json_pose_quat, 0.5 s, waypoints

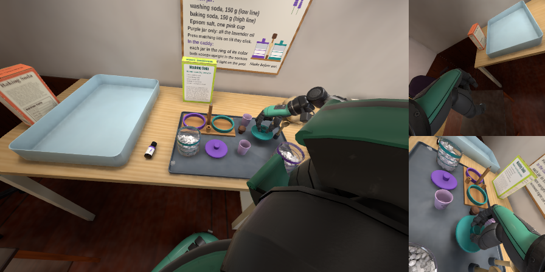R 253 -581 71, 0 0 -100, 95 30 0, 15, tips 15 31 124, 25 60 126, 6 63 125, -10 42 56, -22 42 51. L 407 386 298, -1 -1 -100, -97 26 1, 29, tips 15 -17 124, 15 -78 125, 6 -44 74, -10 -40 66, -22 -39 59. Base. Head -42 42. Camera 115 -56 495, 46 -50 -73, -66 -74 8
{"right": {"position": [0.253, -0.581, 0.071], "rotation": [0.001, 0.592, 0.806, 0.001], "gripper": 0.015, "thumb": [0.015, 0.031, 0.124], "index": [0.025, 0.060, 0.126], "middle": [0.006, 0.063, 0.125], "ring": [-0.010, 0.042, 0.056], "little": [-0.022, 0.042, 0.051]}, "left": {"position": [0.407, 0.386, 0.298], "rotation": [0.008, 0.608, -0.794, 0.001], "gripper": 0.029, "thumb": [0.015, -0.017, 0.124], "index": [0.015, -0.078, 0.125], "middle": [0.006, -0.044, 0.074], "ring": [-0.010, -0.040, 0.066], "little": [-0.022, -0.039, 0.059]}, "base": [0.000, 0.000, 0.000], "head": [-0.733, 0.734]}

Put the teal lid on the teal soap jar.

{"right": {"position": [0.296, -0.500, 0.145], "rotation": [-0.002, 0.503, 0.864, 0.000], "gripper": 0.000, "thumb": [0.019, 0.062, 0.111], "index": [0.021, 0.043, 0.119], "middle": [0.006, 0.048, 0.118], "ring": [-0.011, 0.043, 0.056], "little": [-0.021, 0.041, 0.051]}}
